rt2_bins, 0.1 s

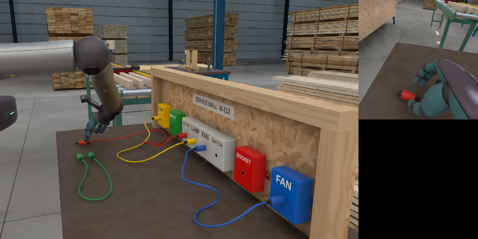R 280 445 39, -53 6 -85, -11 98 14, 35, tips 15 22 124, 24 72 125, 6 72 125, -10 40 66, -22 39 60. Base. Camera 602 -849 412, 5 97 -23, 100 -5 0

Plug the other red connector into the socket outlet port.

0 127 127 124 128 128 128 176 128 132 129 128 125 128 128 123 128 128 128 128 128 128 128 128 128 128
